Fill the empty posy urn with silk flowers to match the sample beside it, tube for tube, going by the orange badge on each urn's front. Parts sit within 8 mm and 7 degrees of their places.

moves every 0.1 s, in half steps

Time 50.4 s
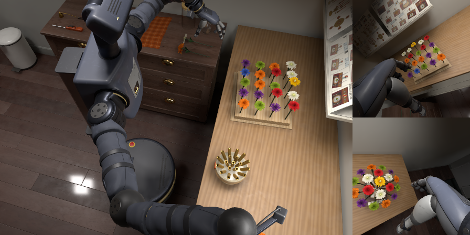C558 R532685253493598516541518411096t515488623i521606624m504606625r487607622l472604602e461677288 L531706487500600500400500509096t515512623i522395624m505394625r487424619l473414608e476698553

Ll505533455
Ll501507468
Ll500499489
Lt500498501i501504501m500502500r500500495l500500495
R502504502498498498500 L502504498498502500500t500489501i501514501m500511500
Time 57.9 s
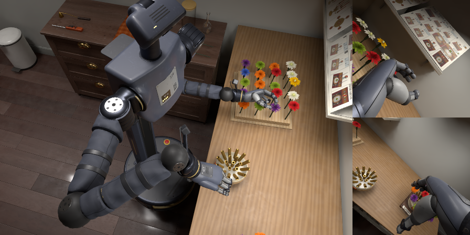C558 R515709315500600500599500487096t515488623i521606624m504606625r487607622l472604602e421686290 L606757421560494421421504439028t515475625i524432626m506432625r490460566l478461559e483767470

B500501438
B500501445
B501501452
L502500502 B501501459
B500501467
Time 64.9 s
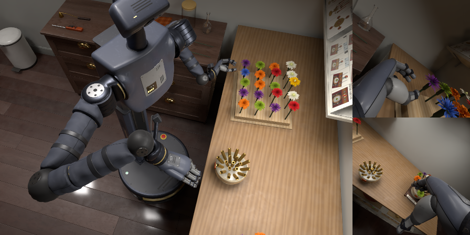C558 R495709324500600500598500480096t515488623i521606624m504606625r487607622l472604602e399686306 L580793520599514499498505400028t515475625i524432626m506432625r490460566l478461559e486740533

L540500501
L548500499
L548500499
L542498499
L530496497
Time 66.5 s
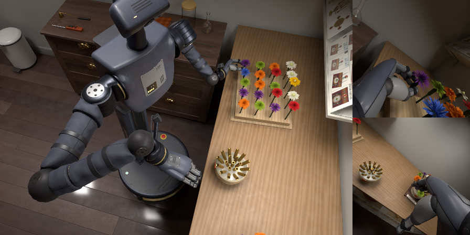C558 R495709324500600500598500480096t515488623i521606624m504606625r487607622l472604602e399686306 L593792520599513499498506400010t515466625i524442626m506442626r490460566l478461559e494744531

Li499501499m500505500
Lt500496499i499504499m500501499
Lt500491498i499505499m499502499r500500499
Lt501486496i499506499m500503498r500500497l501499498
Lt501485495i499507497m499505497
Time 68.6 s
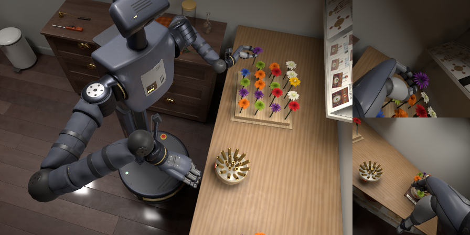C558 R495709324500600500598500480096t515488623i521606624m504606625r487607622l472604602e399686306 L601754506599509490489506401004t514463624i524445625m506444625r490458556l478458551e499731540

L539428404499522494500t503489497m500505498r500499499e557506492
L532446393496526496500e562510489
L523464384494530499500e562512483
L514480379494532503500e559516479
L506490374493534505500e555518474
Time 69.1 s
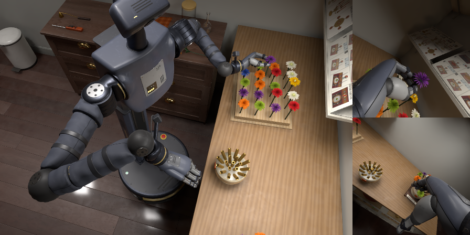C558 R495709324500600500598500480096t515488623i521606624m504606625r487607622l472604602e399686306 L608743475593508465465502406003t515463624i524445625m507444625r490457556l478458551e515735536

L500500373495536509500e554520470
L498504373495536511500e552522464
L498506373496534514500e553524458
L498508373498534514500
L496510373500532516500
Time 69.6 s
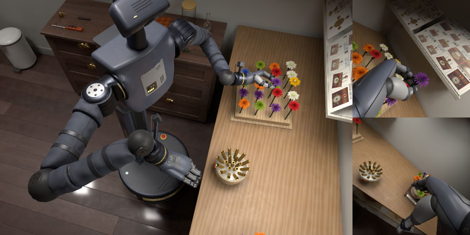C558 R495709324500600500598500480096t515488623i521606624m504606625r487607622l472604602e399686306 L607744440577515438438494422003t515463624i524445625m507444625r490457556l478458551e529742525

L494510373502530516500
L490512372505528513500i498506498m499506497
L484518371507526511500
L476524372511522507500
L470528376514516502500
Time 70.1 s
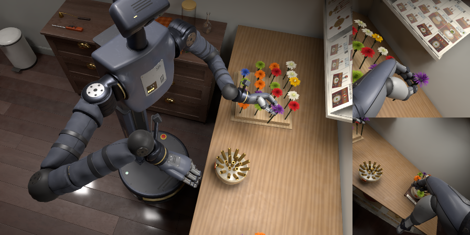C558 R495709324500600499598500480096t515488623i521606624m504606625r487607622l472604602e399686306 L603749405560526424423492436003t516463624i524445626m506445625r490457556l478458551e539753503

L466532377516514500500
L462532377518512502500
L459530379520510504500
L459526379521510508500e503514382
L462522377525510513500e506502376
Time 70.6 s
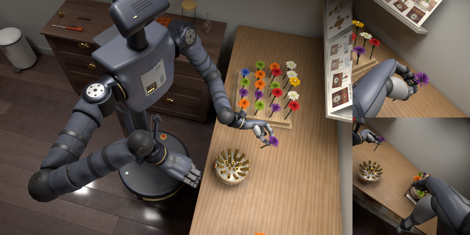C558 R495709324500600499598500480096t515488623i521606624m504606625r487607622l472604602e399686306 L592757372551542425418500443003t516463624i524445626m506445625r490457556l478458551e539761473

L464520375526510517500e501492371
L463518379526510521500e494482373
L465518387526510523500e492474378
L469520404522508521500e488470396
L472522426518506518500t500490497m500504498e487474420
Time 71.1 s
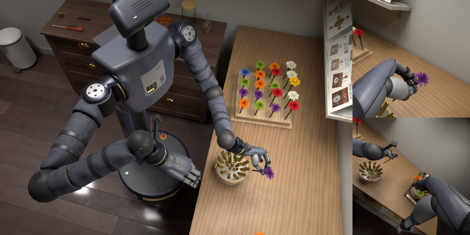C558 R495709324500600500598500480096t515488623i521606624m504606625r487607622l472604602e399686306 L583763343536566434414496450003t516463624i524445626m506445625r490457556l478458551e538756440

L477522453513504514500
L484520480507504509500
L490514497504502504500
hold
hold
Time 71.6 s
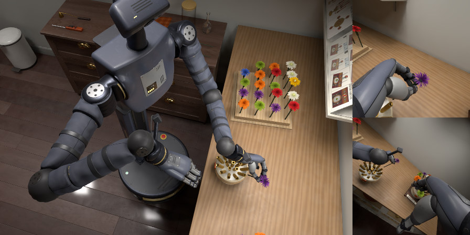C558 R495709324500600500598500480096t515488623i521606624m504606625r487607622l472604602e399686306 L580767339530571437413494451003t515463624i523445625m506445625r490457556l478458551e536754434

hold
L500500500
L500504500500498502500
L498510502499496506500
L496512502497494508500
L496510502497496506500
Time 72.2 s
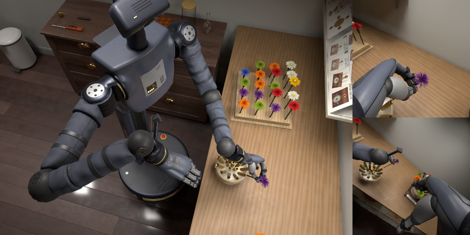C558 R495709324500600500598500480096t515488623i521606624m504606625r487607622l472604602e399686306 L579769339530572437414491449003t515463624i523445625m506445625r490457556l478458551e535754433

L496508504
L497510506
L497510508
L495508507
L495508506
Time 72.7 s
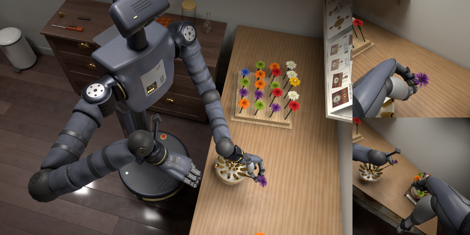C558 R495709324500600500598500480096t515488623i521606624m504606625r487607622l472604602e399686306 L578771340529572437415489449003t515463624i523445625m506445625r490457556l478458551e534756434

L495508506
L495508506
L495510506
L497510506
L497510508
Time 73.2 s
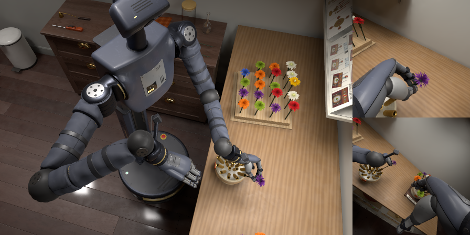C558 R495709324500600500598500480096t515488623i521606624m504606625r487607622l472604602e399686306 L577774341529572437415489449003t515463624i523445625m506445625r490457556l478458551e533757436

L495508506
L495508506
L495508506
L495510507
L495510507
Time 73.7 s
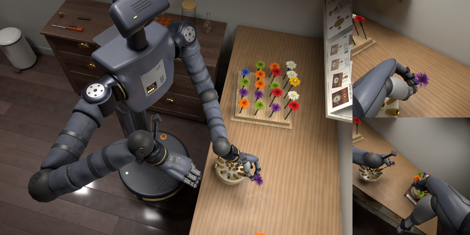C558 R495709324500600500598500480096t515488623i521606624m504606625r487607622l472604602e399686306 L576776343529572437415489449003t515463624i523445625m506445625r490457556l478458551e532758438

hold
hold
L500500500t501491497i499505498
Lt500496499i500502499m500502499
Lt500501500i500499500m500499500
Lt500502500i500498500m500498500
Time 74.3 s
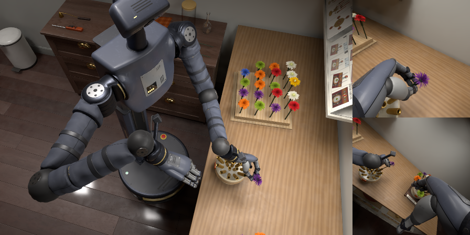C558 R495709324500600500598500480096t515488623i521606624m504606625r487607622l472604602e399686306 L576777343529572437415489449004t515464625i524444625m506444625r490457556l478458551e532759439

Lt500503500i500497500m500497500
Lt500504500i500496500m500496500
Lt500507500i500492500m500493500r500502502l500501501
Lt500505500r500502506l501502505
Lr500501505l500501503
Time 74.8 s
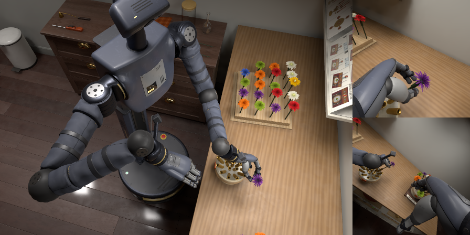C558 R495709324500600500598500480096t515488623i521606624m504606625r487607622l472604602e399686306 L576777343529572437415489449019t515470625i524437625m506437625r490459558l478459553e532759439

Lr500501503l501502505
Lt500501500m500499501r500500505l500501504
L497498506t500504500i500497500m500496501
L492494513m500496500
L487484525r500500502l501500501e506504519
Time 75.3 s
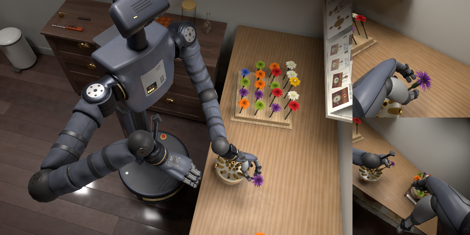C558 R495709324500600500598500480096t515488623i521606624m504606625r487607622l472604602e399686306 L575777345529572437415489449026t515474625i524433625m506433626r490459565l478461559e531759440

L482472536
L483468540
L487472541498498500500
L499482544491498495500
L514494552483498490500
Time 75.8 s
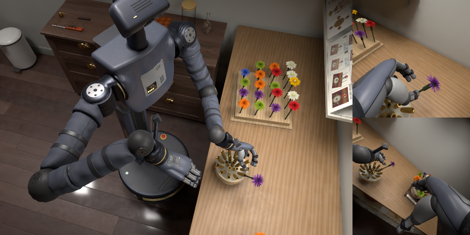C558 R495709324500600500598500480096t515488623i521606624m504606625r487607622l472604602e399686306 L571770354530571436415489448028t515475624i524432625m506432625r490460566l479461559e532762448

L531502566476496485500
L545508580468494482500e507512614
L554510593464494482500e508502628
L561506604462492482500e503492631
L560498609468490484500e500484625
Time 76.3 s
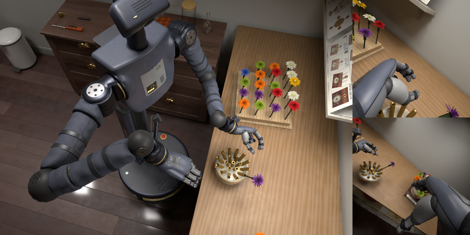C558 R495709324500600500598500480096t515488623i521606624m504606625r487607622l472604602e399686306 L584770376543543421416487447028t515475624i524432625m506432625r490460566l479461559e533764478

L556490611473490489500e501474617
L548480612479490492500
L543474614485490494500
L539470617490488497500
L535470619492486497500
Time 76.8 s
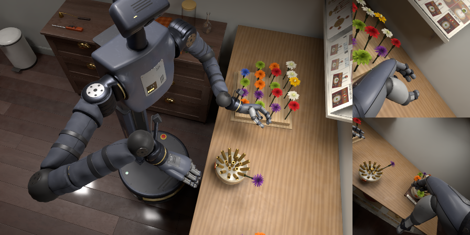C558 R495709324500600500598500480096t515488623i521606624m504606625r487607622l472604602e399686306 L597764407553525419420483442028t515475624i524432625m506432625r490460566l479461559e533754508

L529474620495482493500
L526480622495480491500
L522484621495478487500
L520488623496476485500e469450563
L516494625498472484500e464458552
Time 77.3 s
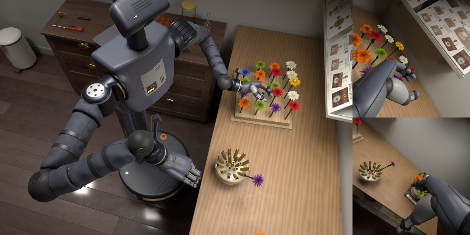C558 R495709324500600500598500480096t515488623i521606624m504606625r487607622l472604602e399686306 L604758440568516429430487430028t515475624i524432625m506432625r490460566l479461559e528738529

L514498624500470482500
L512500624502468482500
L510500626504468484500
L508502628504466486500e455482525
L504506627503466488500e458486519
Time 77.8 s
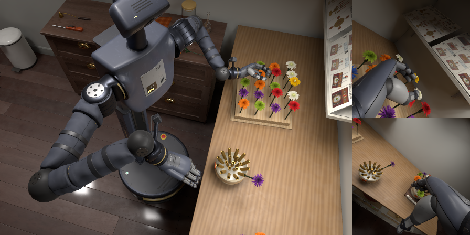C558 R495709324500600500598500480096t515488623i521606624m504606625r487607622l472604602e399686306 L608757474586506450450497413028t515475624i524432625m506432625r490460566l479461559e516730539

L500514625505468491500e458488515
L498522625507470493500e458492511
L492532620507474495500e461494508
L487546613506478497500e465498506
L483558599504484500500e472500503
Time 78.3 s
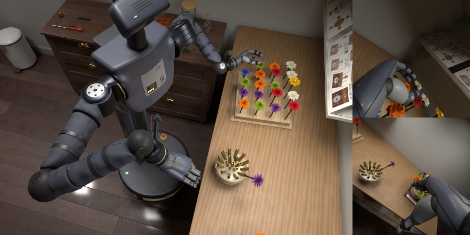C558 R495709324500600500598500480096t515488623i521606624m504606625r487607622l472604602e399686306 L607764507596502473473505404028t515475624i524432625m506432625r490460566l479461559e506727542

L480570584504490504500e478506499
L477578562503496508500e485510494
L475582539503500510500e491518491
L478578518503502510500e497520488
L482570500503504512500
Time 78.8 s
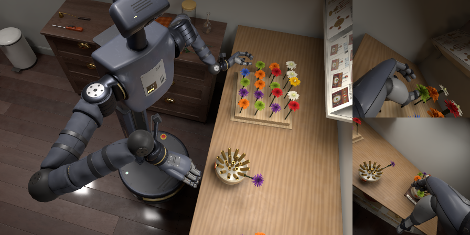C558 R495709324500600500598500480096t515488623i521606624m504606625r487607622l472604602e399686306 L601785522597509476475506403028t515475624i524432625m506432625r490460566l479461559e502731540

L489552493501504510500
L493534491501504508500
L497516494
hold
hold
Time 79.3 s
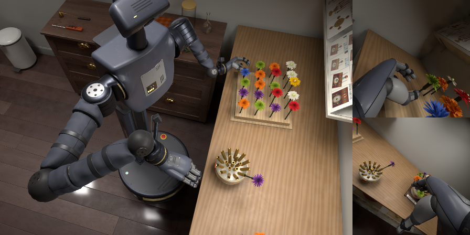C558 R495709324500600500598500480096t515488623i521606624m504606625r487607622l472604602e399686306 L599793520595515473472505404028t515475624i524432625m506432625r490460566l479461559e502734539

L512500497
L527500495
L543502493
L550502490
L550502490
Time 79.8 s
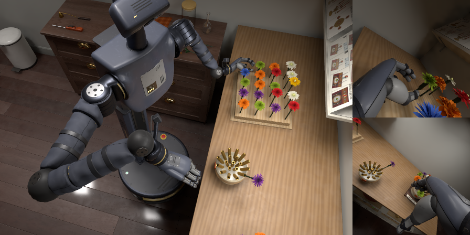C558 R495709324500600500598500480096t515488623i521606624m504606625r487607622l472604602e399686306 L607793519595514473472506404028t515475624i524432625m506432625r490460566l479461559e507736536

L542500489e529510489
L529496491e523504495
L519494494e514500498
hold
hold
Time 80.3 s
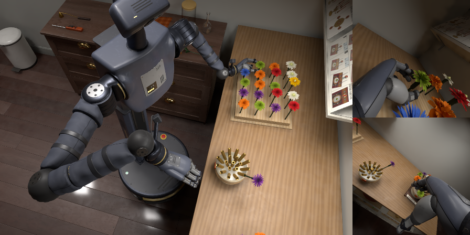C558 R495709324500600500598500480096t515488623i521606624m504606625r487607622l472604602e399686306 L614793517595515473472505404028t515475624i524432625m506432625r490460566l479461559e512738535

hold
Lt500494500i500505500m500504500
hold
Lt500494500i500506500m500504500
Lt500495500i500506500m500504500
Lt500495500i500506500m500504500
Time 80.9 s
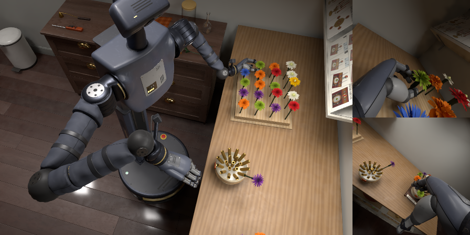C558 R495709324500600500598500480096t515488623i521606624m504606625r487607622l472604602e399686306 L614793517595515473472505404016t515468625i524439626m506436625r490460566l479461559e512738535

Lt500495500i500506500m500504500
Lt500499500m500505500
Lt500500499i500501499m500505500
Lm500505500
Lm500505500
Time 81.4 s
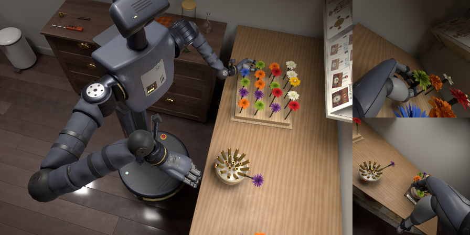C558 R495709324500600500598500480096t515488623i521606624m504606625r487607622l472604602e399686306 L614793517595515473472505404010t515468624i524442625m506443625r490460566l479461559e512738535

Lt500497500i499502500m500500499
Lt501492498i499504499m500501498r500500499l500500499
Lt501487497i499506499m500503498r500500497l500500497
Lt501487496i499506498m499505498
Lr500500497
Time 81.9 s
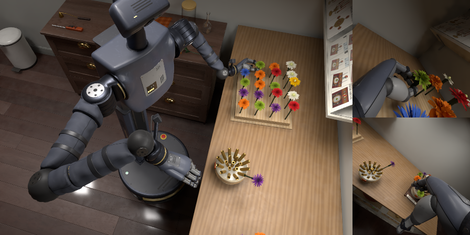C558 R495709324500600500598500480096t515488623i521606624m504606625r487607622l472604602e399686306 L614793517595515473472505404007t515465624i524443626m506444625r490460564l479461557e512738535

Li499507498m499505498r500500497l501500498
Lm500505498l501499498
Lr500500497l500499498
Lr500500497l500500498
L500494500
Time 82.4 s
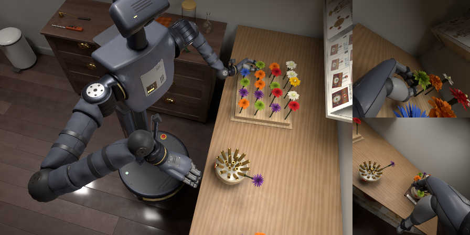C558 R495709324500600500598500480096t515488623i521606624m504606625r487607622l472604602e399686306 L614793517595515473472505404006t515465624i524444626m506444625r491460559l479460554e512738535

L500484500r500499497l500499498
L500468500
L500450500
L502432496i498506497r499499499l500499499
L503418492500498496500e499456526
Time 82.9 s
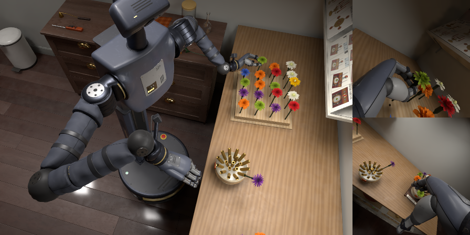C558 R495709324500600500598500480096t515488623i521606624m504606625r487607622l472604602e399686306 L614780516595515474472505404005t514465624i524445625m506445625r490458557l478458552e510732539

L502404480503498490500e501460522
L504390464506498485500t502490497i499505498r500498499e504472515
L504390448508500481500e507486507
L502402434506504481500e514496500
L498422425504508484500e516500498
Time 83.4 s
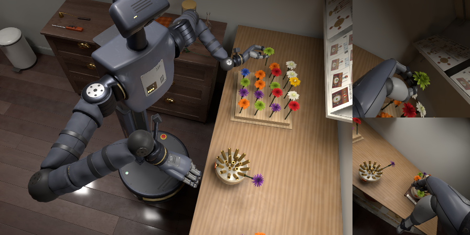C558 R495709324500600500598500480096t515488623i521606624m504606625r487607622l472604602e399686306 L615755506596504474474513404005t514464624i523445625m506445625r490457556l478458551e512725543

L495442421501514488500e521502494
L492460411499522494500e523500495
L488476396496530502500e527498495
L483490383493538505500e531496493
L482502379491542509500e537496492
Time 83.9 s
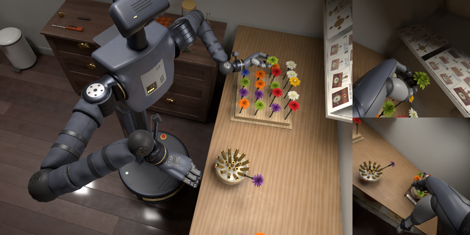C558 R495709324500600500598500480096t515488623i521606624m504606625r487607622l472604602e399686306 L612745476587501450450511414004t514464624i523445625m506445625r490457556l478458551e519725541

L484512377490546513500e544494489
L488520376490548515500e548498483
L490522376490548517500
L494522377492548517500
L496524377492548517500
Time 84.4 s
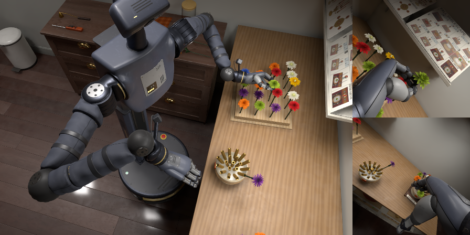C558 R495709324500600500598500480096t515488623i521606624m504606625r487607622l472604602e399686306 L608750441558505418419495442004t514464624i523445625m506445625r490457556l478458551e531726536

L500524379492548517500
L499524381494550517500
L499524383494550517500
L497524385494548517500
L495526387496548518500
